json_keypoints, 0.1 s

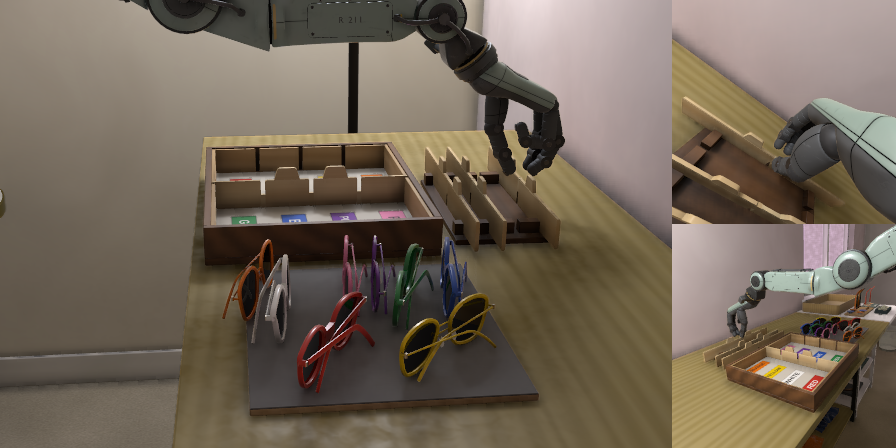R 911 -37 75, 7 -1 -100, 100 -7 7, 14, tips 20 40 149, 30 72 150, 8 73 150, -14 48 79. Base. Camera 426 -1301 467, 15 93 -35, 99 -16 0
{"arm": {"points": [902.5, -36.1, 195.0, 894.2, -36.0, 74.1, 927.6, -38.2, 76.5], "thumb": [19.7, 39.6, 148.9], "index": [30.5, 71.8, 150.3], "middle": [8.2, 72.6, 150.0], "ring": [-13.8, 48.2, 79.3]}, "base": [0.0, 0.0, 0.000]}

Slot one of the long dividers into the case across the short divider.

{"arm": {"points": [901.3, -36.2, 177.2, 893.3, -36.2, 56.3, 926.6, -38.4, 58.8], "thumb": [19.8, 39.4, 148.9], "index": [30.5, 72.3, 150.3], "middle": [8.2, 72.9, 149.9], "ring": [-13.8, 48.2, 79.4]}}
